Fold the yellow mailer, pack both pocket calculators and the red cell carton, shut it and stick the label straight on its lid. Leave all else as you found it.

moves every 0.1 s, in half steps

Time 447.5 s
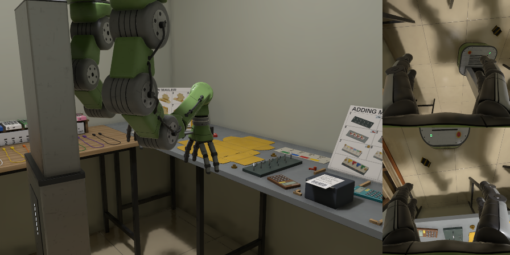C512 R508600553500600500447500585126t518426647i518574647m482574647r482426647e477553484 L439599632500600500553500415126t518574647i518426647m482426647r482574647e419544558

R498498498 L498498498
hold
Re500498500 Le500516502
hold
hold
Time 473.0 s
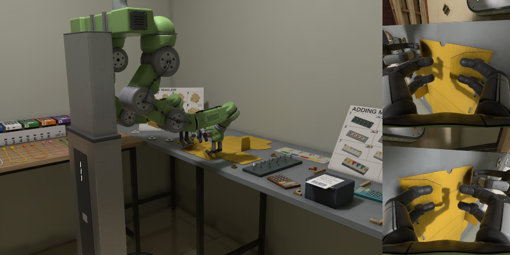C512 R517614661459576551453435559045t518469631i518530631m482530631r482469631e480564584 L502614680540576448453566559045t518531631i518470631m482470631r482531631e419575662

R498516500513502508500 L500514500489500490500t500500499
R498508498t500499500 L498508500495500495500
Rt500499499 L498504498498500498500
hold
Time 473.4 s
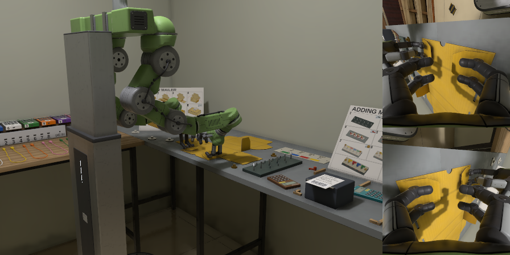C512 R517616661457571555456430556045t518470630i518530631m482530631r482469631e480565583 L502616680544571445456570556044t518530630i518470631m482470631r482530630e418576663

hold
Re502508500
R498502500t500498501 Lt500502501
hold
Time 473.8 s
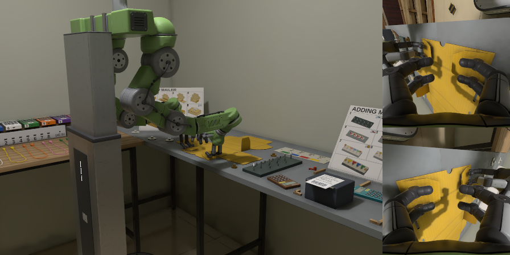C512 R517616661457571555456430556045t518470630i518530631m482530631r482469631e480566583 L502616680543571445456570556044t518530630i518470631m482470631r482530630e418577663

R498502500502498502500 L498502498
Rt500498501 Lt500502501
hold
Rt499498502
Lt500503501
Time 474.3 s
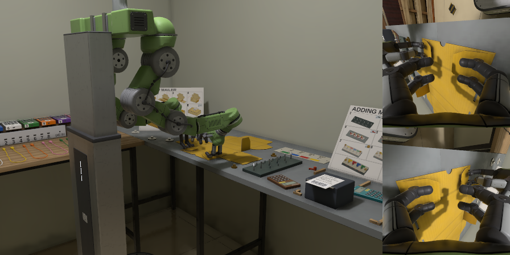C512 R517616661456571555456430556045t518470630i518530631m482530631r482469631e481566584 L502616680543571445456570556044t518530630i518470631m482470631r482530630e418577663

hold
Rt500498501
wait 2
R510480487491500491500 L491482509509500508500t500503501
R524460476481500483500 L484460524520500515500
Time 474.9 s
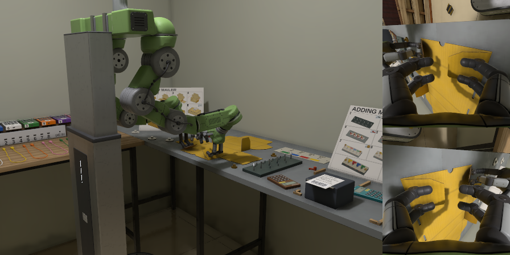C512 R519613660460576552453434559046t518468632i518530631m482530631r482469631e480565583 L501614682541575448454566559047t518532631i518470631m482470631r482530630e418576663

R541452470473500479500t501500500e516482511 L484452546527500521500t500500501
R560460467469498479500t500501499e531486521 L487462565531500523500t500498500e516482513
R591478466471498479500 L493478594529500521500t500498499e544474542
R613496464475500480500t500501499 L497494619525500520500
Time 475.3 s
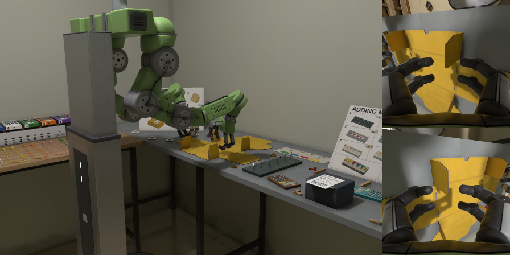C512 R535608652472589535444455570045t518469631i518530631m482530631r482469631e487561588 L498608699528589465445545570045t518531631i518470631m482469631r482530630e424571668

R628506460479500482500 L499506634521500518500
R626516458482500487500 L495516633518500513500
R609524455484500487500 L487524619516500511500
R587534453488500488500 L478534600515500508500
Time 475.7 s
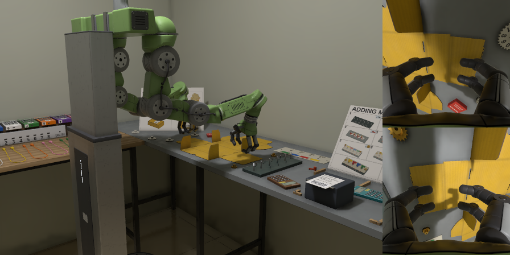C512 R560613644480595524441469574045t518469631i518530631m482530631r482469631e503559594 L496613726519595474441532575045t518531631i518470631m482469631r482530630e434567682

R562538457491496491500 L474540571513506506500
R538540466493488493500 L477540545510512504500
R516534478497482493500 L484532522506516503500
R504526488499482496500 L491526507504518501500
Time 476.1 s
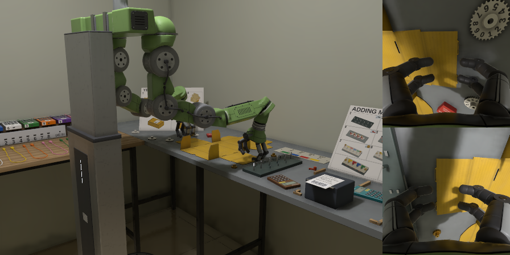C512 R568621638481596519433474569045t518469631i518530631m482530631r482469631e509561594 L492621734514596477448527581045t518531631i518470631m482469631r482530630e436568688

R496522497498488498500 L496524497504512501500
R493522505 L501522492
R493516507 L506514491
R493508507 L506506489
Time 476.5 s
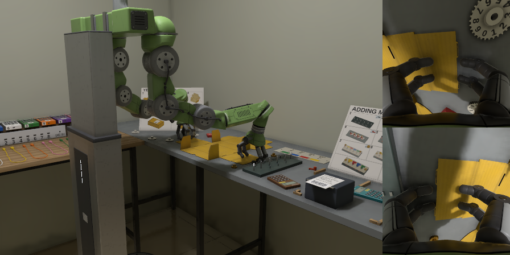C512 R567624639482597517430475567045t518469630i518530631m482530631r482470630e509563595 L492624733512597478451525583045t518531630i518470631m482469631r482530630e436570687

R491504509 L506506489
R491504509 L506506489r500500501
R493504507 L506504491t500499501
R495502505504500499500r500503501 L503504492499502496500
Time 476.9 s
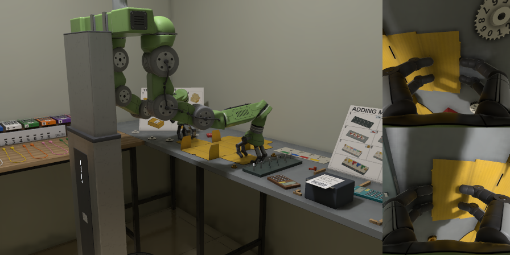C512 R566624640482597517430475567045t518469631i518530631m482530631r482466630e508563595 L493624732513597479451525583045t518531631i518470631m482469631r482533630e436570687

R494498501511498492500r500504501 L501498494504504486500r500497501
R492492499519496485500r500506501 L497494493510504477500r500496501
R492490499524496479500 L495492493513504472500r500494500
R492490499524498478500r500508499 L495490491513502470500r500493499
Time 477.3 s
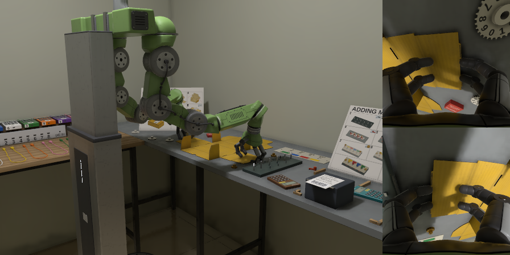C512 R566623640492596528426475563045t518469631i518530631m482530631r482465632e501568590 L493623732525596485456525586045t518530631i518470631m482469631r482535632e430575681

R492492501522506475500r500509498e470516485 L499492492517494470500r500492498e458538457
R493492505522512475500r500510497e437532474 L503492492519488473500r500491498e476524472
R493494507518520475500r500511497 L506494491518480477500r500490497
R494496509514526478500r500511496 L508496491518474479500r500490497
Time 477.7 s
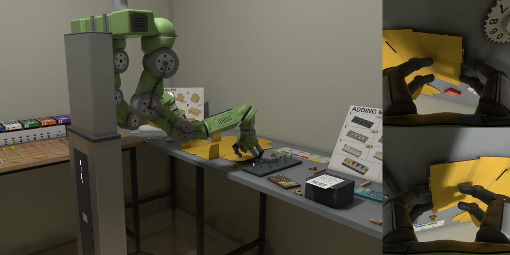C512 R566621641512590541428479566045t518469631i518530631m482530631r482466632e488574584 L494621732543590501452521585045t518531631i518470631m482469631r482534632e422581671

R496500512511530482500t500501500 L509500491515470484500t500499499r500490497
R496500512510532485500r500511497 L511502494510468487500r500490497
R498500512508532491500r500511497 L513502494508468489500r500489497
R498502514505532495500r500512497 L511502494505468493500r500489496
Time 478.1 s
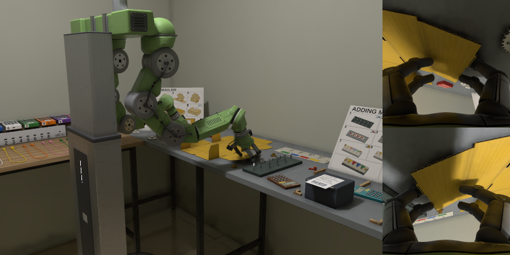C512 R566621642531585542443481580045t518470631i518530631m482530631r482467631e479577581 L496621732548585520436519574045t518530630i518470631m482469631r482533631e416584662

R500502512503532496500r500512496 L511500496501468496500r500488496
R500500512502532498500 L511500498498468498500
R509498508501532504500r500512496 L511498506496468501500r500488496
R515498505499532508500 L508498513493468503500r500488496
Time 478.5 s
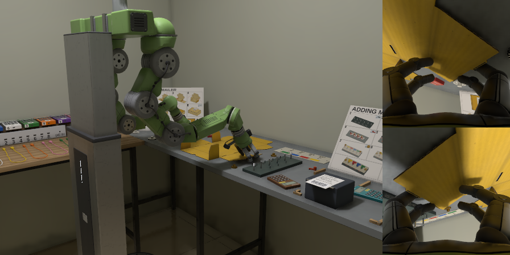C512 R569621644540585533467481592045t518470631i518530631m482530631r482471629e478577582 L497621734541586531418520554044t518530630i518470631m482469631r482529630e417584661

R516496501500532512500r500511497 L504498515487468504500r500489497
R513496496501530518500r500507498 L500496512481470503500
R507492497502518527500r500504499 L499492508475482506500r500496499e533488536
R502490498503506533500r500501500 L499490504466494507500r500499500e539484547
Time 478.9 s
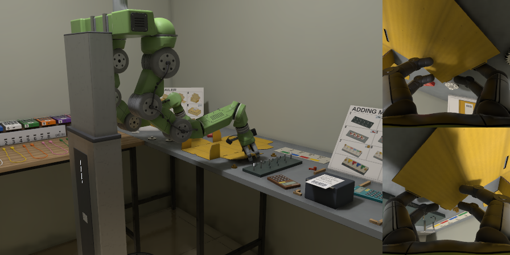C512 R571621643531591527486477596045t518470631i518530631m482530631r482478628e485574586 L497621736533591524410524536045t518530630i518470631m482469631r482522628e422582667

R500490498502496537500r500499501 L500490500464504508500r500501501
R498490500502490539500r500497502 L500490498464510508500r500503501
R496490499502486537500r500496502 L499490496464514508500r500504502
R496490499503484533500r500495502 L499490496468516507500r500505502
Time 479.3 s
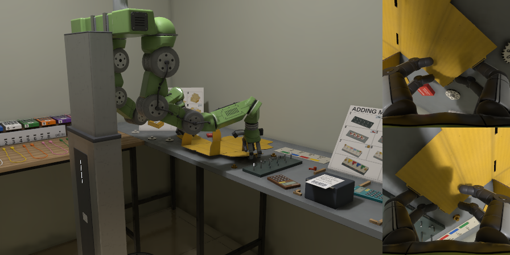C512 R570619644504596529486472595045t518469631i518530631m482530631r482474629e497567591 L497619735529596497411528536045t518531631i518470631m482469631r482526629e430576678

R496494499501488520500r500495502 L498494498481512505500r500505502
hold
Rt500500499r500498500
Lr500501500
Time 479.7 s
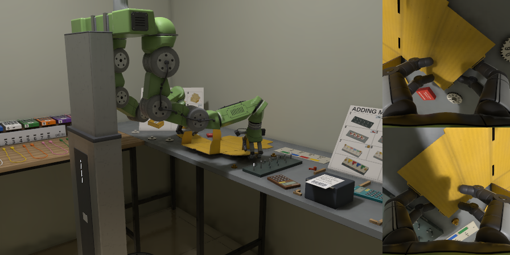C512 R569619644497596529484471594045t518469630i518530631m482530631r482470631e502564592 L497619735528596490412529538045t518530630i518470631m482469631r482530631e432573682

hold
hold
R496496501499486508500e519480509 L501496494493514505500e512476516
R489494502498474514500 L500494488487526508500
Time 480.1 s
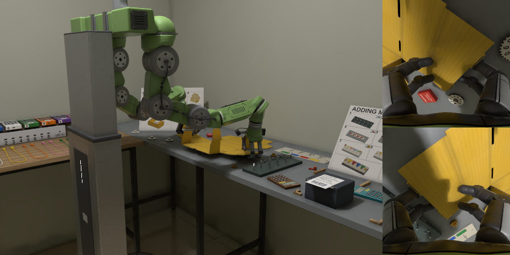C512 R569618644494596528481471594045t518469630i518530631m482530631r482470631e503563593 L497619734526596487413529541045t518530630i518470631m482469631r482530631e433572683

R487492504498466512500 L500492488489534506500
R483494503497464506500t500501500 L496494485493536503500
R483486503498464498500 L497488483502536500500
R482486501499466494500 L497486481506534499500t500500501
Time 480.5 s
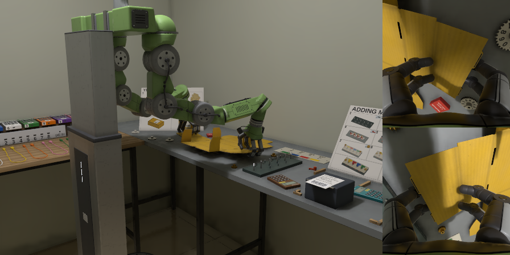C512 R566617645483596523455472585044t518470630i518530631m482530631r482470631e507559595 L497617731518596477428528563045t518530630i518470631m482469631r482530631e436568686

R482488501500468490500 L497486481509532497500
R481490505500470490500 L499488480511530498500
R482492509493482491500 L504494478512518502500
R482494513487494490500 L509494479513506508500
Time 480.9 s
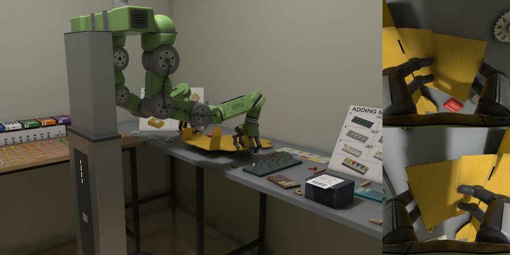C512 R562615646487598517440479577044t518470630i518530631m482530631r482469631e504560596 L498615727514598483440522577045t518530631i518470631m482469631r482531631e436568683

R479496517486498488500t500499501 L512496478516500513500t500500499
R479496517484500487500 L510496475518500513500
R481494517484500487500 L510496475515500510500
R483492516487500490500 L510492477513500508500
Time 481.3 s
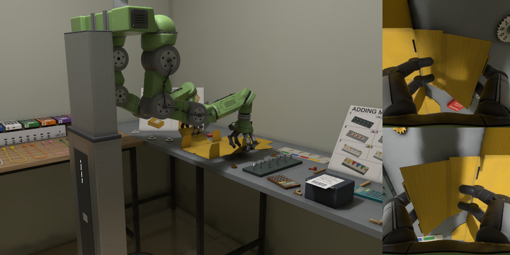C512 R558614649496600506438493578046t518469631i518530631m482530631r482468631e500561599 L500614722505600494438508578046t518531630i518470631m482469631r482531631e439569679

R483488516493500495500r500502500 L509488479509500508500
R483482516494500497500 L511482480
R481476517498500500500t500501499 L513476480
R481472519502502502500t500502499r500502499 L514472476498500498500
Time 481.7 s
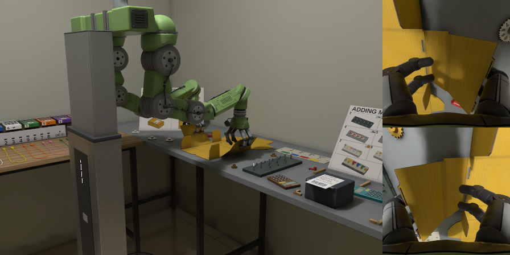C512 R555610653497600503438496578046t518469631i518530631m482530631r482469631e498559600 L503610719502600496438504579046t518531630i518470631m482469631r482531631e440567677

R480470523504500503500 L516468474496500497500r500498500
R480468525504500503500r500502499 L517468472496500497500t500498500
R477470527 L519470473
R477474529502500500500 L521476471
